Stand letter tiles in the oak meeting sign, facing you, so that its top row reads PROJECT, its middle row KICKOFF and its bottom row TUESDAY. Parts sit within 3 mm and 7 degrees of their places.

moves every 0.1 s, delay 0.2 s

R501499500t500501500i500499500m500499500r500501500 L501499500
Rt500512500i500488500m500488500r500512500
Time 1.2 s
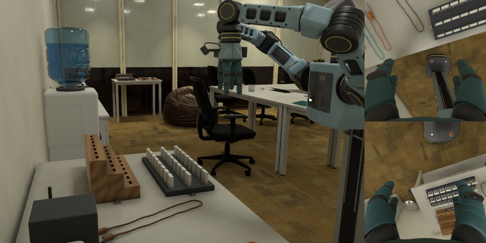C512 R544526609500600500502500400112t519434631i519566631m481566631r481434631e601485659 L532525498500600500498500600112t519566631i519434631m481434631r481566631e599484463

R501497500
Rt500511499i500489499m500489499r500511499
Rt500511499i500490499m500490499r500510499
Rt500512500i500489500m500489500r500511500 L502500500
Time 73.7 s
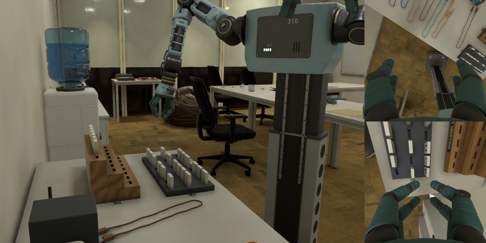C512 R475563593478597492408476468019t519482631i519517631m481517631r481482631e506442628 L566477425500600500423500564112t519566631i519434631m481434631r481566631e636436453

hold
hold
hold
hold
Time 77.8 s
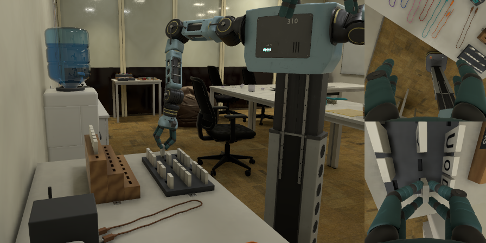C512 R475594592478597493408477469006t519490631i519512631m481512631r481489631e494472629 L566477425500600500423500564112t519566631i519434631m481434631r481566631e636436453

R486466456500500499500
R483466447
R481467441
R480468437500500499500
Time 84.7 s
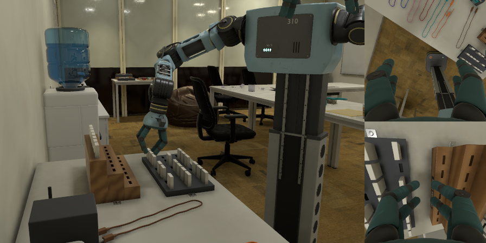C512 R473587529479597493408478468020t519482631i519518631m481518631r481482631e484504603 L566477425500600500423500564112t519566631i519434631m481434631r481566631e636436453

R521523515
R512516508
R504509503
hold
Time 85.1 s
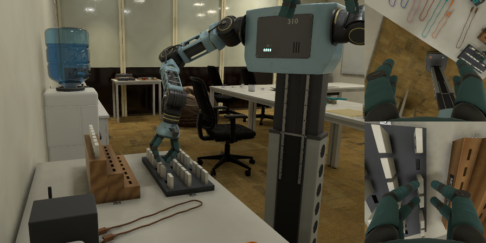C512 R479594533479597493408477468020t519482631i519518631m481518631r481482631e486506606 L566477425500600500423500564112t519566631i519434631m481434631r481566631e636436453

hold
hold
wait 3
R501500500
R501500499
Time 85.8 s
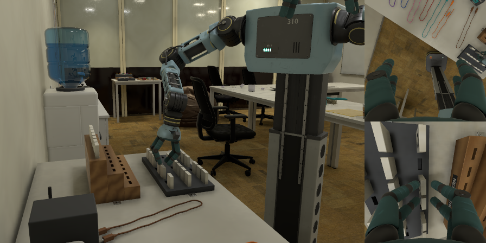C512 R479595533479597493408478468020t519482631i519518631m481518631r481482631e486507605 L566477425500600500423500564112t519566631i519434631m481434631r481566631e636436453

hold
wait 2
R500505501500500501500
R500511501
R501514501
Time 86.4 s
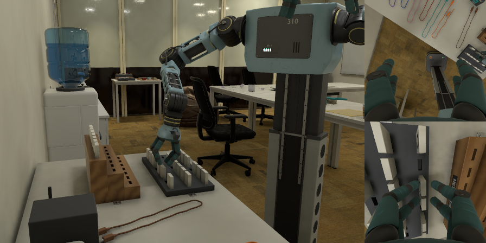C512 R480595533479597493408478468020t519482631i519518631m481518631r481482631e487507605 L566477425500600500423500564112t519566631i519434631m481434631r481566631e636436453

R501514501t500505500i500495500m500496500r500506500
R501511500
R501507500t500505500i500495500m500496500
R501504501t500505500i500495500m500496500r500506500
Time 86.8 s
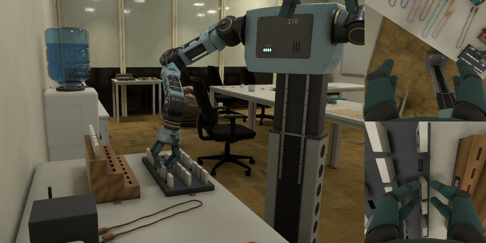C512 R479600533478597493408477468013t519486631i519515631m481515631r481485631e487509604 L566477425500600500423500564112t519566631i519434631m481434631r481566631e636436453

Rt500501500i500499500m500496500r500506500
R500501501t500503499i500494498m500495499r500505498
R500499501t500508496i500485493m500486494r500512494
R500490501t500513493i500477488m500479489r500520489
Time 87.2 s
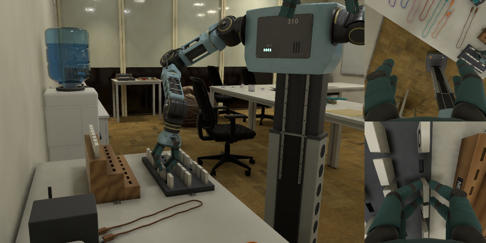C512 R480601533478597493408477468010t519488631i519514632m481514632r481489632e488510604 L566477425500600500423500564112t519566631i519434631m481434631r481566631e636436453

R499480500t500514493i500477488m500478488r500521488
R496472498t500513494i500478489m500479489r500521489
R492469496
R481468498
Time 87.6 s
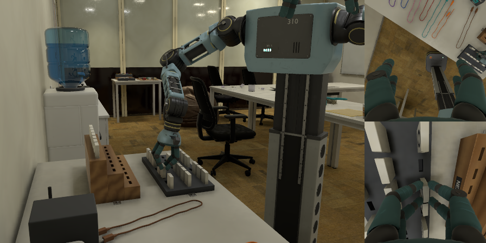C512 R479597533478597493408477468006t519489630i519512631m481512630r481490631e487508605 L566477425500600500423500564112t519566631i519434631m481434631r481566631e636436453

R470467501500500499500
R458468511
R450469519500500498500
R445472528
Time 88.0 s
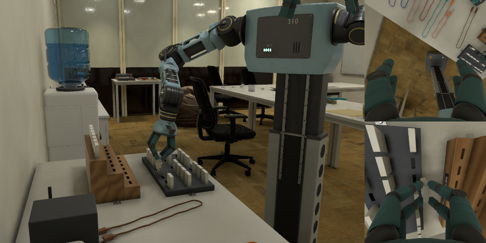C512 R473588533479597493408477468006t519489630i519512631m481512630r481490631e485502607 L566477425500600500423500564112t519566631i519434631m481434631r481566631e636436453

R442473533501500498500
R441476537
R440479540501500499500
R440483542
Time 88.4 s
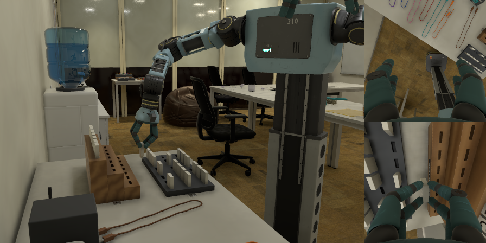C512 R453578543481598494407480468006t519489630i519512631m481512630r481490631e485493613 L566477425500600500423500564112t519566631i519434631m481434631r481566631e636436453

R440487543501500499500
R443493542
R447498540501500499500
R455504535
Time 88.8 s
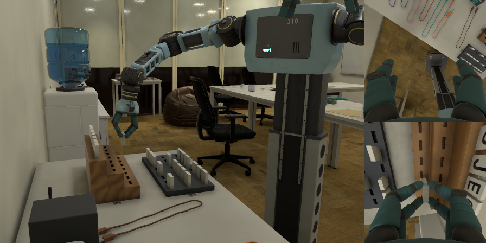C512 R435574555483598494407482468006t519489630i519512631m481512630r481490631e485489615 L566477425500600500423500564112t519566631i519434631m481434631r481566631e636436453

R464508529
R478511519e496508489
R490511510
R498507504500500500500
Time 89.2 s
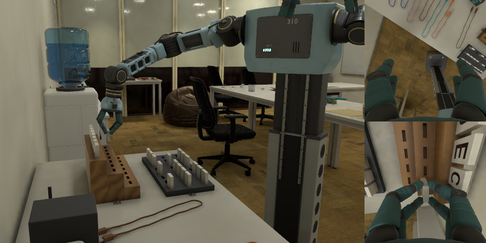C512 R420575565484599494407483468006t519489630i519512631m481512630r481490631e484492613 L566477425500600500423500564112t519566631i519434631m481434631r481566631e636436453

hold
hold
hold
hold
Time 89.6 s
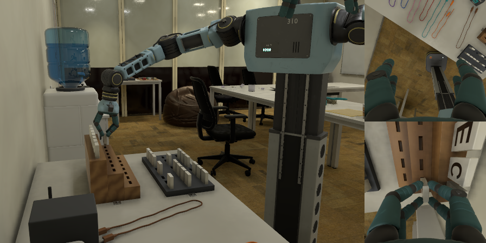C512 R419578567484599494407483468006t519489630i519512631m481512630r481490631e484492612 L566477425500600500423500564112t519566631i519434631m481434631r481566631e636436453

hold
hold
R502499499
hold
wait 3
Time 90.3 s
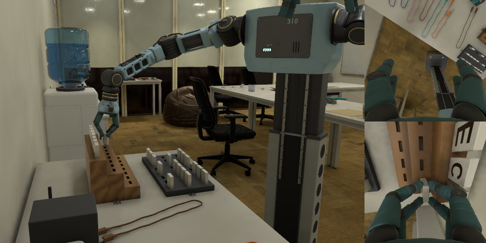C512 R419578567484599494407483468006t519489630i519512631m481512630r481490631e484492612 L566477425500600500423500564112t519566631i519434631m481434631r481566631e636436453

R502500501500501501500
R503501501
R503502501499501501500
R502503501499501501500
R502504501
R502506500
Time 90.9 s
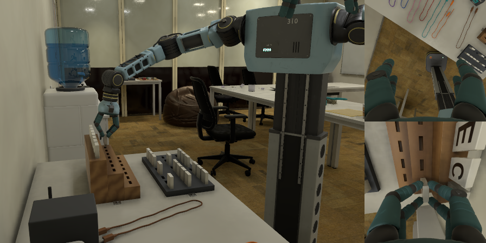C512 R419579567483598494407482469006t519489630i519512631m481512630r481490631e484492612 L566477425500600500423500564112t519566631i519434631m481434631r481566631e636436453

R502507500
R501508500
hold
hold
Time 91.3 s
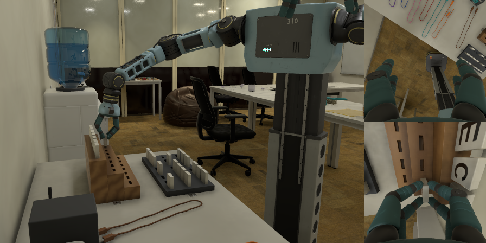C512 R419581567483598494407482469006t519489630i519512630m481512630r481490631e484493612 L566477425500600500423500564112t519566631i519434631m481434631r481566631e636436453

hold
hold
R502499500t500509496i500484492m500484492r500516492
Rt500503499i500494498m500494498r500506498
R503499501t500499500i500501500m500501500r500499500
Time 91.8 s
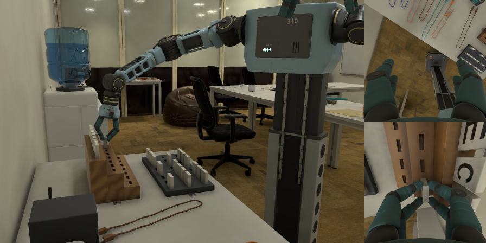C512 R419582567483598494407482469006t519489630i519512630m481512630r481490631e484494611 L566477425500600500423500564112t519566631i519434631m481434631r481566631e636436453

R503496501t500497500i500503500m500503500r500497500
R503488501t500496500i500504500m500504500r500496500
R503480500
R508476499r500497500
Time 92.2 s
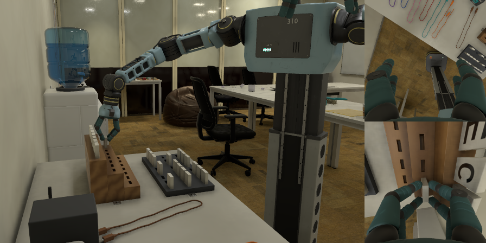C512 R420581567483598494407482469013t519486630i519515631m481515631r481486631e484493612 L566477425500600500423500564112t519566631i519434631m481434631r481566631e636436453

R515477497t500499500i500502500r500497500
R526483494t500499500m500501500
R537488491t500498500
R548495488500500500500
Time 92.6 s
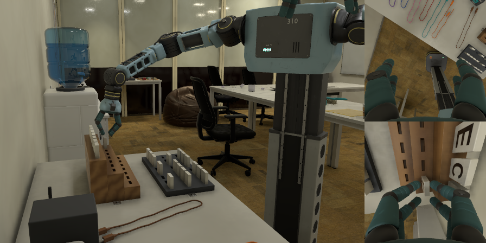C512 R423574566482598494407481469018t519484631i519517631m481517631r481483631e485488616 L566477425500600500423500564112t519566631i519434631m481434631r481566631e636436453

R556500486
R563505484500500501500
R567508483
R571510482
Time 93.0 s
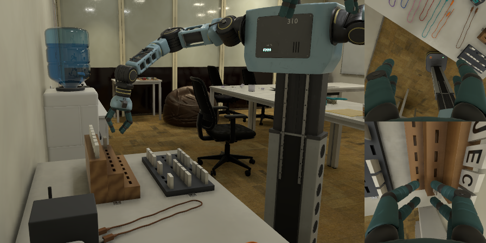C512 R436574563482598494407481469020t519482631i519518631m481518631r481482631e487483621 L566477425500600500423500564112t519566631i519434631m481434631r481566631e636436453

R573512482499499500500
R573514482499499500500
R573516482
R572517482
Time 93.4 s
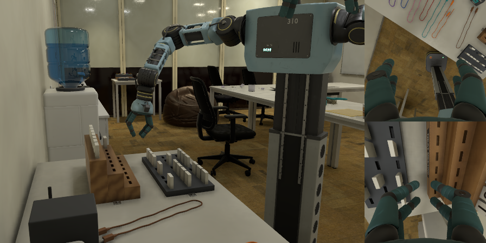C512 R458577557480598494407479469020t519482631i519518631m481518631r481482631e488482622 L566477425500600500423500564112t519566631i519434631m481434631r481566631e636436453

R572518482499500501500
R570519482
R568519482
R564519484e501541479
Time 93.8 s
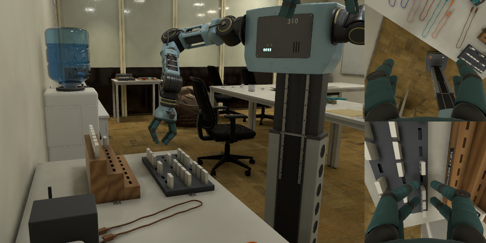C512 R481583551480598494407479469020t519482631i519518631m481518631r481482631e487490619 L566477425500600500423500564112t519566631i519434631m481434631r481566631e636436453

R558520486500500501500
R550519488
R541519490
R527516494
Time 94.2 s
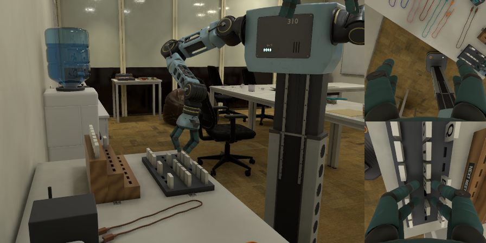C512 R501589546479597493408478469020t519482631i519518631m481518631r481482631e488504612 L566477425500600500423500564112t519566631i519434631m481434631r481566631e636436453

R514513497499499500500
hold
R502504501
hold
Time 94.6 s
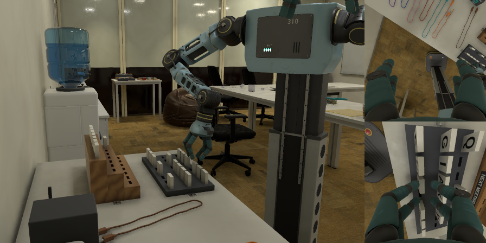C512 R510595544478597493408477469020t519482631i519518631m481518631r481482631e490510610 L566477425500600500423500564112t519566631i519434631m481434631r481566631e636436453

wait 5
R500500501
hold
hold
hold
R500506500
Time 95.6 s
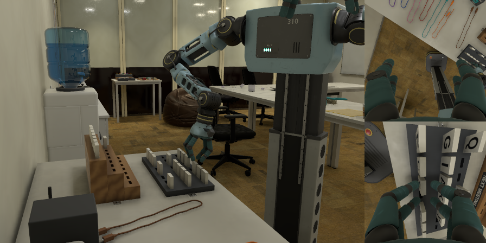C512 R510595544478597492408477468020t519482631i519518631m481518631r481482631e490510610 L566477425500600500423500564112t519566631i519434631m481434631r481566631e636436453

R501511500
R501515500
R501514500t500504501i500496501m500496501r500505500
R500511501
R501507501t500505500i500495500m500496500r500505500
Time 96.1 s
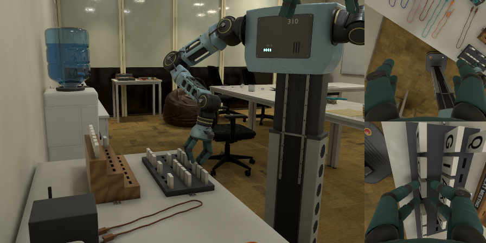C512 R510599544478597493408477468018t519483631i519517631m481517631r481483631e491512609 L566477425500600500423500564112t519566631i519434631m481434631r481566631e636436453

R501504501t500506500i500494500m500494500r500505500
R501502500t500506500i500494500m500494500r500505500
Rt500503499i500495498m500495498r500505498
R500499500t500507496i500485493m500488494r500512494
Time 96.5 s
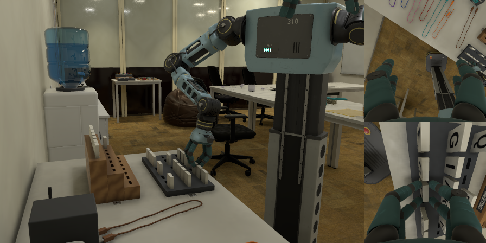C512 R510601544478597493408477468010t519488632i519513632m481513632r481488631e491513609 L566477425500600500423500564112t519566631i519434631m481434631r481566631e636436453

R500490500t500512493i500477487m500481489r500519489
R499480501t500514493i500476487m500480489r500520489
R496468501m500481490
R490461502t500513494i500478488
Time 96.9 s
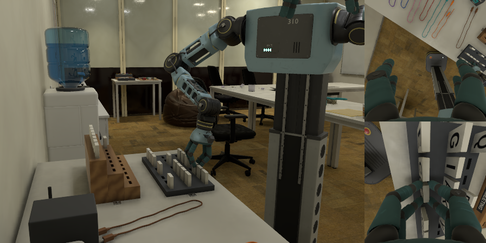C512 R510600543479597492408477468007t519489630i519512631m481510630r481490630e491512609 L566477425500600500423500564112t519566631i519434631m481434631r481566631e636436453

R476457503501500500500
R461457505501500499500
R448460506
R439465506
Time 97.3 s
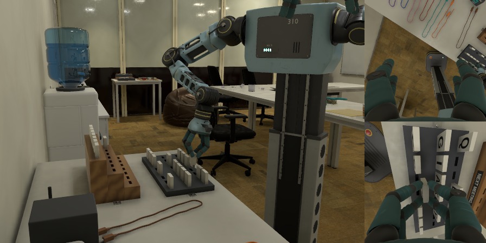C512 R505588544479597493408477468006t519489630i519511631m481511631r481489630e488502613 L566477425500600500423500564112t519566631i519434631m481434631r481566631e636436453

R433472506500500499500
R429477505500501499500
R427483506500501499500
R426486506501500499500
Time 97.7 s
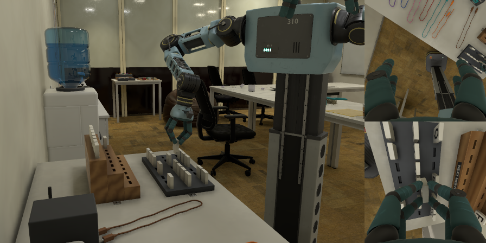C512 R486577546480598493408479468006t519489630i519511631m481511631r481489630e487489618 L566477425500600500423500564112t519566631i519434631m481434631r481566631e636436453

R426490507501500499500
R426492507
R427495509500500499500
R427498511
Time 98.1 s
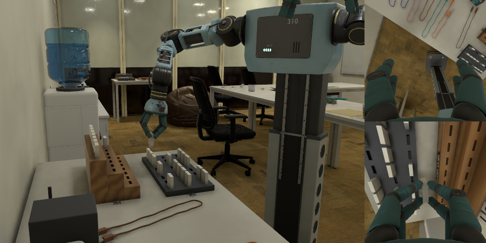C512 R461573548482598494407481468006t519489630i519511631m481511631r481489630e486487618 L566477425500600500423500564112t519566631i519434631m481434631r481566631e636436453

R429501514
R433505516500500500500e493514480
R442508517
R454511516501500500500
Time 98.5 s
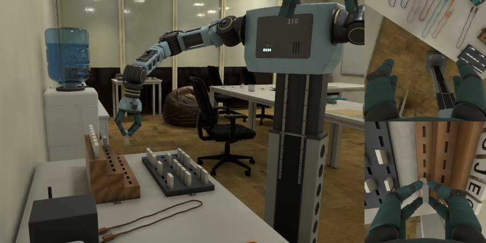C512 R435573552484599494407483468006t519489630i519511631m481511631r481489630e484490614 L566477425500600500423500564112t519566631i519434631m481434631r481566631e636436453

R472512512
R487511507
hold
hold
